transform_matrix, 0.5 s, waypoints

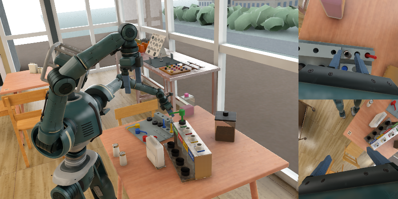R 406 -94 1466, 0 0 -100, 0 100 0, 110. L 338 738 926, 29 28 -91, 69 -72 0, 40. Base. Camera 788 -996 1804, -31 87 -38, 95 30 -8
right matrix: -1.000 0.000 0.001 0.406 0.000 1.000 0.000 -0.094 -0.001 0.000 -1.000 1.466; gripper: 0.110
left matrix: 0.661 0.690 0.294 0.338 0.631 -0.724 0.279 0.738 0.405 0.001 -0.914 0.926; gripper: 0.040
base: 0.000 0.000 0.000

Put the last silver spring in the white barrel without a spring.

left matrix: 0.660 0.690 0.297 0.337 0.630 -0.724 0.280 0.738 0.408 0.003 -0.913 0.912; gripper: 0.030
